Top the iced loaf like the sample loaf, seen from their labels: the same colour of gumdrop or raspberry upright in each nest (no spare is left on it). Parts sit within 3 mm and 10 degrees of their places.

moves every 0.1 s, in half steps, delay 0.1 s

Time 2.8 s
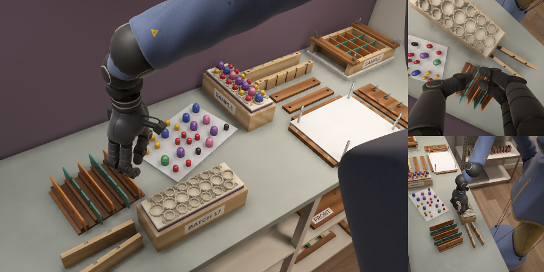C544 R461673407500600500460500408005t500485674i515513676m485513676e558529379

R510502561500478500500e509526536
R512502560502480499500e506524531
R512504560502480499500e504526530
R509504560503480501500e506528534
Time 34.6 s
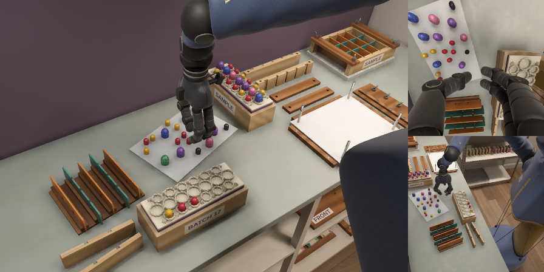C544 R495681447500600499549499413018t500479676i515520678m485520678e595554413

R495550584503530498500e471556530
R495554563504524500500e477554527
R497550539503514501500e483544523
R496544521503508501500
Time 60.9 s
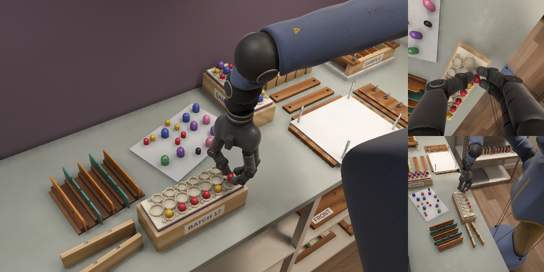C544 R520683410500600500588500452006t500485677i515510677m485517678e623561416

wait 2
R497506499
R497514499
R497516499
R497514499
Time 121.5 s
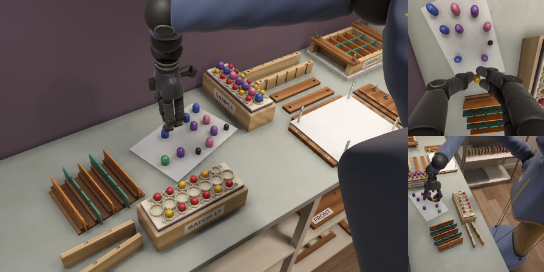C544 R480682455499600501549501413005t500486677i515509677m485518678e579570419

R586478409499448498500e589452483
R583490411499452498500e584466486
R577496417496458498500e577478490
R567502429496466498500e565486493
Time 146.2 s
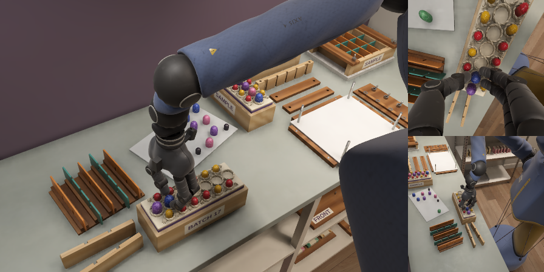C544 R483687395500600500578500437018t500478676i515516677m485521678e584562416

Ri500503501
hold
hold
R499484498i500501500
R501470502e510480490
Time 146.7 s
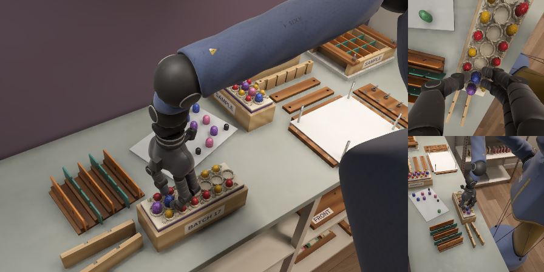C544 R483687395500600500578500437021t500477677i515521678m485521678e584562416

R508460521
R516460544
R526472573
R534488596
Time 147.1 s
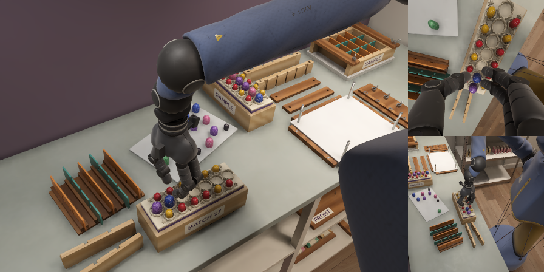C544 R485679400500600500578500437022t500477677i515521678m485521678e589557414

R537496608e543506507
R538498610e538504506
R540500609e533508509
R540506609e527514510
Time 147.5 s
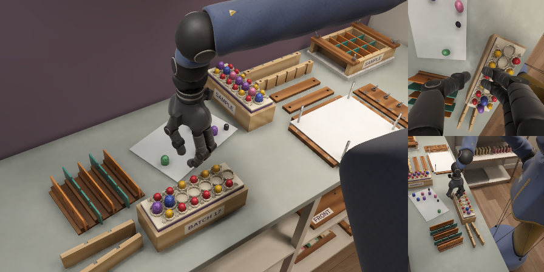C544 R493678423500600499578500437022t500477677i515521678m485521678e598558415

R539514607e519520512
R537524604e513526515
R532532595e508530518
R528538581e502534520
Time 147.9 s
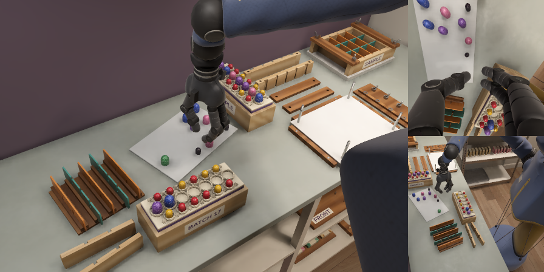C544 R502681448500600499578499437022t500477677i515521678m485521678e604561418

R523542563e499534519
R516544548e497534518
R511544531e496532516
R506536518
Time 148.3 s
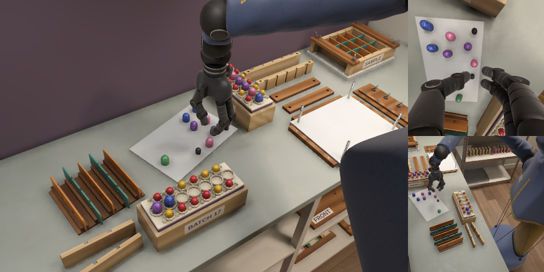C544 R508691463500600499578499437022t500477677i515521678m485521678e604568421

R501526506
R500516500
R498506497
hold
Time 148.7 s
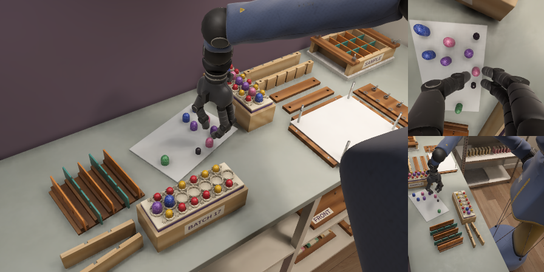C544 R509697466500600499578500437022t500477677i515521678m485521678e604572423

hold
hold
hold
R499510498t500498500i500502500m500502500
R499522498
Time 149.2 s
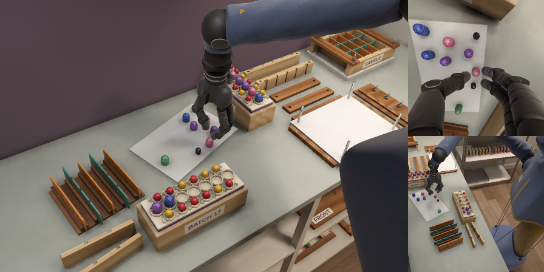C544 R509698466500600500578500437022t500477677i515521678m485521678e604572423

R498530497
R498530497
R498526497
R499518498
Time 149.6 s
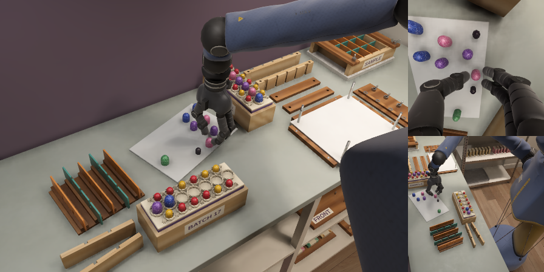C544 R509704466500600500578500437025t500475677i515523678m485523678e603576425

R499512498
R499508498
hold
hold
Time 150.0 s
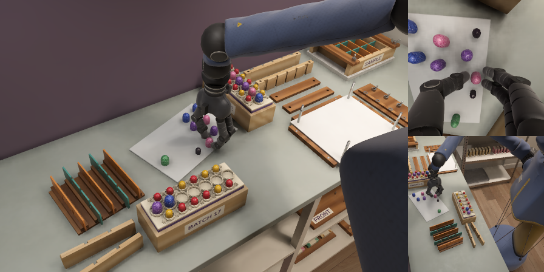C544 R509708466500600500578500437025t500475677i515523678m485523678e603578426

hold
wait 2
Rt500506500i500492500m500492500
Ri500490500m500490500
R499496498t500506500i500495500m500495500
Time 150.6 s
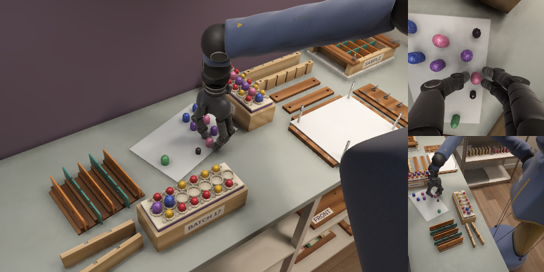C544 R509708466500600500578500437020t500478677i515520678m485520678e603578426

Rt500501500i500495500m500500499
Rt500504498i500499499m500497498
R498498497t500507497i500497498m500493497
hold
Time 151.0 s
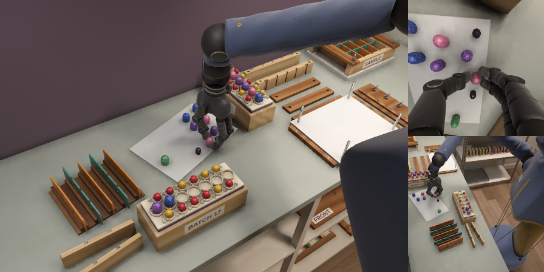C544 R509708466500600500578500437014t500480677i515514678m485519678e603578426

Rm500492498
hold
hold
R499494498
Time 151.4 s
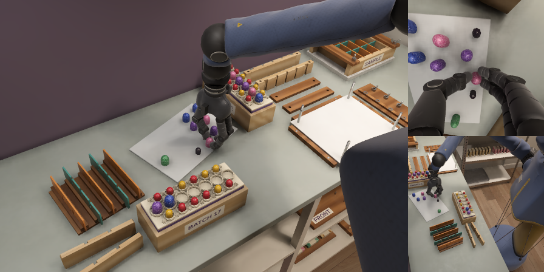C544 R509708466500600500578500437012t500481676i515513676m485519679e603578426

R499488498
R499476498
R498464497
R497446490
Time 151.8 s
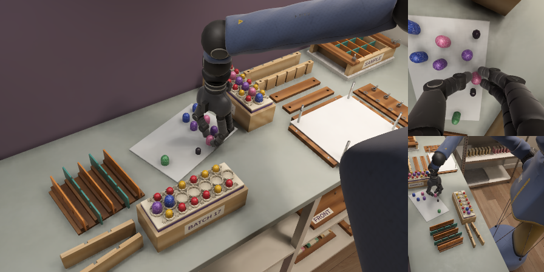C544 R509705466500600500578500437012t500481676i515513676m485519679e603577426

R494428482e501458481
R488414463e501448474
R481410439
R475420417
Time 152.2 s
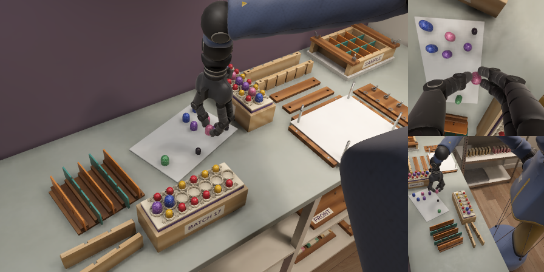C544 R508691462500600500578500437012t500481676i515513676m485519679e605568421

R471436401
R468456392
R465472387e486478487
R464484382e480482489
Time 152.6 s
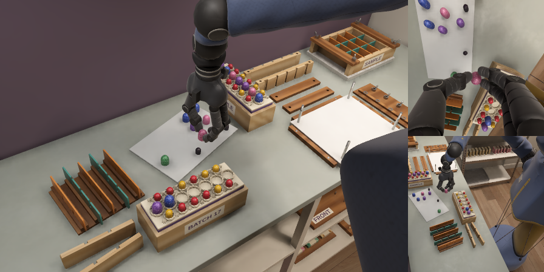C544 R501677439500600501578501437012t500481676i515513676m485519679e605559416

R464492382e476492495
R467498390e476498498
R470500400e471500498
R473506414e473504502
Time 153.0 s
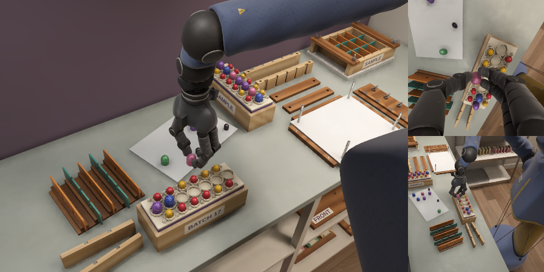C544 R495675417500600501578501437012t500481676i515513676m485519679e600555413

R477510428
R483520447
R489528465
R494524482
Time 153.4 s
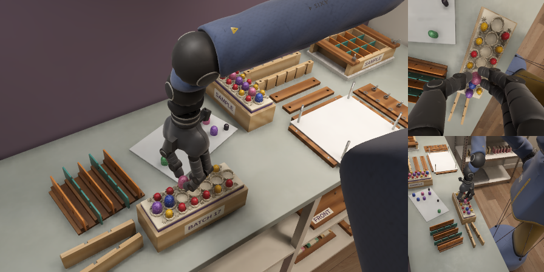C544 R491679401500600500578500437012t500481676i515513676m485519679e594555413

R498516492
R498508497
hold
hold
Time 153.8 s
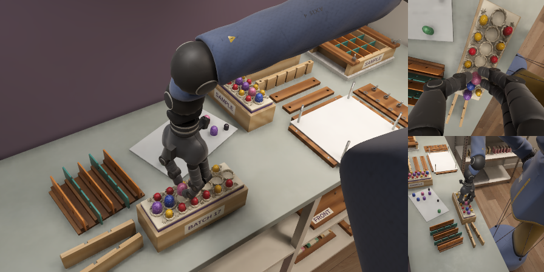C544 R490682400500600500578500437012t500481676i515513676m485519679e592558415

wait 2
R499506498
R499514498
R498516497t500504499m500491497
R498514497
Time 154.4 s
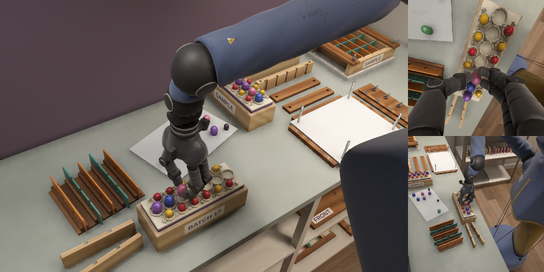C544 R490684400500600500578500437012t500481676i515513676m485519679e592559416

R499510498
R499504498
hold
hold
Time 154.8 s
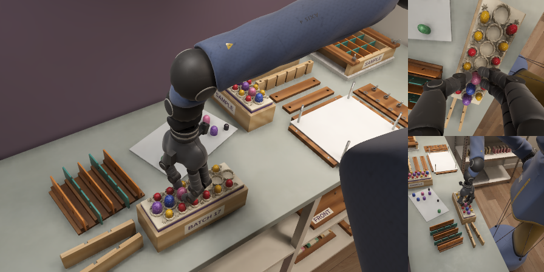C544 R490687400500600500578500437013t500480677i515513676m485519679e591561417

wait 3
Rt500503499m500496499
Rt500501500m500499500
Rt500498500i500502500m500502500
Rt500497500i500503500m500503500
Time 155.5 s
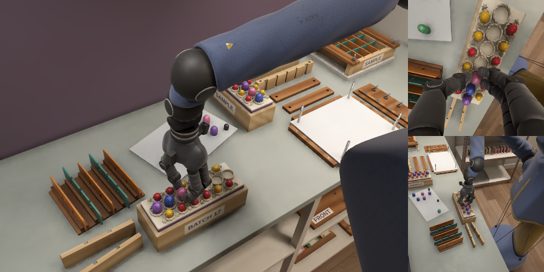C544 R490686400500600500578500437013t500480677i515513676m485519679e592561417

Rt500497499i500504500
Rt500498500i500505501
Ri500505501m500501499
Ri500504501m500500499
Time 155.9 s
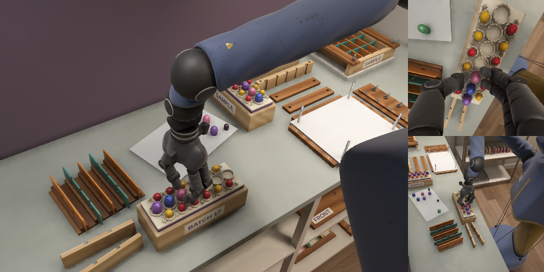C544 R490686400500600500578500437020t500477677i515517677m485522679e592561417

Ri500503501
hold
hold
R499484498
R500468504
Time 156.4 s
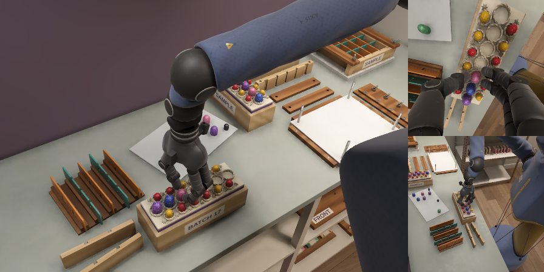C544 R490686400500600500578500437022t500477677i515521678m485522678e592561417

R506460527e521478488
R515464554500502500500
R523474584500504500500
R530488608500506500500
